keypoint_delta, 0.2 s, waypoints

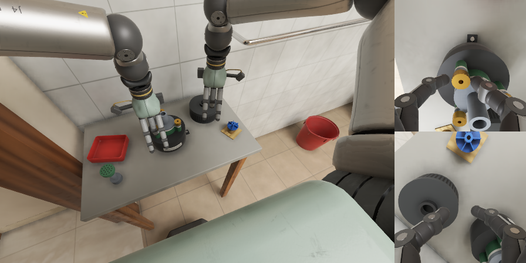R 59 404 460, 1 100 0, -11 0 -99, 28, tips 0 -24 145, 23 102 129, 0 22 147, -23 102 129. L -153 425 346, 0 100 -1, -33 1 94, 28, tips 0 24 145, 23 -102 129, 0 -22 146, -23 -102 129. Base. Camera 556, 0 80 61, 100 0 0

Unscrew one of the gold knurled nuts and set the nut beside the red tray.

R500500500499499500499499500t500500500i500500500m500500500r500500500 L500500500515499493482500504t500495500i500499500m500504500r500500500 B500500500
